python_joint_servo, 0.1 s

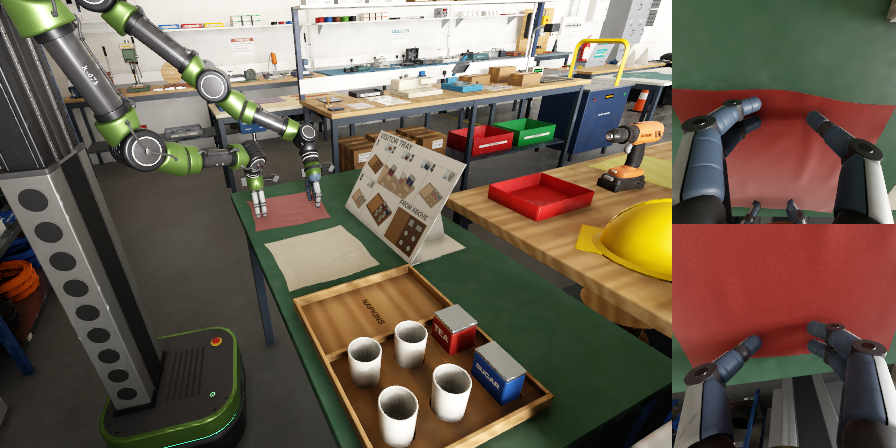R joints -37 11 68 38 -61 108, 424 107 17, 1 0 -100, 8 -100 1, 50, tips 0 -34 145, 12 33 146, -12 34 146. L joints -3 38 23 45 -63 76, 632 123 17, 1 0 -100, 9 -100 0, 50, tips 0 34 145, 12 -33 146, -12 -33 146. Torso joints 816. Base. Camera 441 -1106 579, 19 86 -47, 97 -24 -4
right.servo_j([-0.639, 0.184, 1.183, 0.667, -1.057, 1.882])
right.gripper.move(0.050)
right.move_thumb(0.000, -0.034, 0.145)
right.move_index(0.012, 0.033, 0.146)
right.move_middle(-0.012, 0.034, 0.146)
left.servo_j([-0.052, 0.667, 0.405, 0.789, -1.103, 1.322])
left.gripper.move(0.050)
left.move_thumb(0.000, 0.034, 0.145)
left.move_index(0.012, -0.033, 0.146)
left.move_middle(-0.012, -0.033, 0.146)
torso.move(0.816)
base.move(0.000, 0.000, 0.000)

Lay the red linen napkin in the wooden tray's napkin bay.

right.servo_j([-0.637, 0.187, 1.171, 0.672, -1.054, 1.876])
right.gripper.move(0.048)
right.move_thumb(0.000, -0.032, 0.146)
right.move_index(0.012, 0.031, 0.147)
right.move_middle(-0.012, 0.031, 0.147)
left.servo_j([-0.051, 0.682, 0.366, 0.797, -1.091, 1.306])
left.gripper.move(0.048)
left.move_thumb(0.000, 0.032, 0.145)
left.move_index(0.012, -0.031, 0.147)
left.move_middle(-0.012, -0.031, 0.147)
torso.move(0.815)
